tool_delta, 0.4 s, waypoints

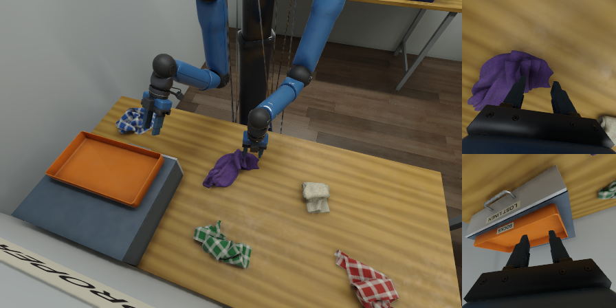R -313 629 517, -37 79 -49, 80 0 -60, 40. L 59 816 521, -6 100 1, 99 6 -11, 51. Base. Camera 885, -3 84 54, 100 4 0

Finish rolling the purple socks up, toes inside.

R500500500 L506463515495499495488 B500500500
